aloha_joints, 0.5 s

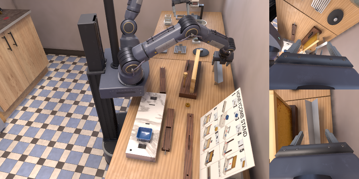R joints -12 65 -8 60 18 48 101, 644 -10 145, 12 46 -88, 97 -26 0, 78. L joints 1 20 -36 82 20 80 65, 451 372 339, 11 -44 -89, 97 23 0, 93. Torso joints 577. Base. Camera 106 -1154 981, -2 75 -66, 100 -3 -6
[0.012, 0.351, -0.625, 1.432, 0.354, 1.400, 1.126, 0.85, -0.211, 1.134, -0.139, 1.053, 0.318, 0.841, 1.770, 0.71, 0.577, 0.000, 0.000, 0.000]

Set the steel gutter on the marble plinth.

[0.012, 0.351, -0.625, 1.432, 0.354, 1.400, 1.126, 0.85, -0.212, 1.177, -0.135, 1.026, 0.319, 0.829, 1.766, 0.71, 0.577, 0.000, 0.000, 0.000]
